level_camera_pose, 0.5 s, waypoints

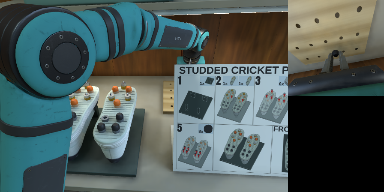R 184 421 758, 3 95 32, -100 0 9, 19. Base. Camera 478, -3 55 83, 100 5 0
R546605439503595532400500509019 B500500500

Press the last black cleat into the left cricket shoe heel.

R513587404505595531401502510009
